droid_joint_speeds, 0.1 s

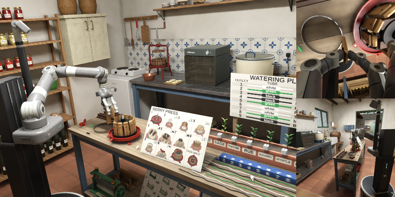R joints -107 65 -94 109 32 98 11, 407 352 179, 6 -6 -100, 73 -67 9, 2, tips 0 -14 174, 30 99 175, 0 11 176, -30 94 176. Torso joints 718. Base. Camera 1148 -1281 799, -24 92 -30, 97 23 -8

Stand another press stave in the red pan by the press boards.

[0.03, -0.61, 0.12, 0.38, 0.00, -0.85, -1.53, 1.00, 0.000, 0.000, 0.000, 0.000, 0.000, 0.000, 0.000, 0.000, 0.000, 0.000, 0.000, 0.000, 0.000, 0.000, 0.000, 0.00]
